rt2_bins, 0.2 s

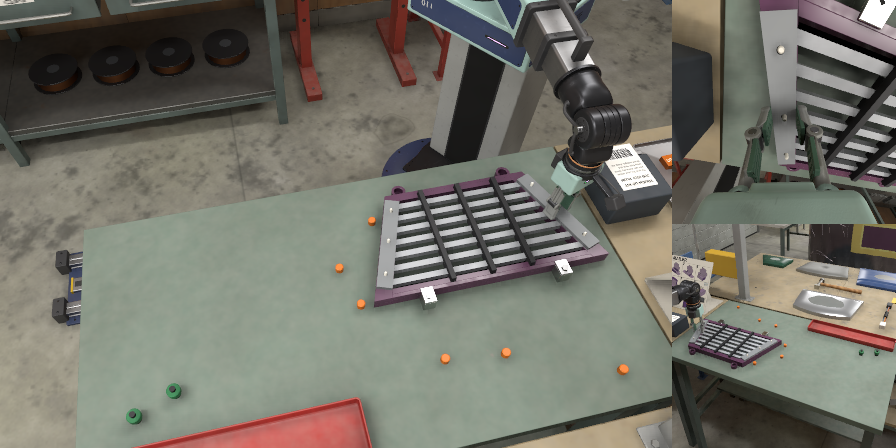R 370 469 43, 0 0 -100, 97 -23 0, 29. Base. Camera 1166 628 965, -40 -40 -82, -70 71 -1

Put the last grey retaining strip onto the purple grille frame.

0 128 128 128 128 128 128 137 128 128 128
